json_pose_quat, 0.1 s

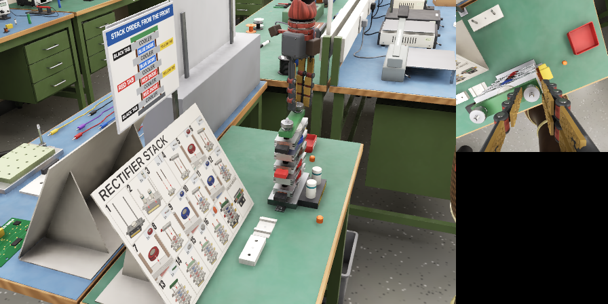R 520 -264 241, 0 0 -100, -66 -75 0, 35. Camera 665 861 703, 3 -88 -48, -100 -2 -2
{"arm": {"position": [0.520, -0.264, 0.241], "rotation": [0.002, 0.936, -0.353, 0.000], "gripper": 0.035}}

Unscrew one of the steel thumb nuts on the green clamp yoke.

{"arm": {"position": [0.520, -0.263, 0.240], "rotation": [0.002, 0.936, -0.353, -0.001]}}
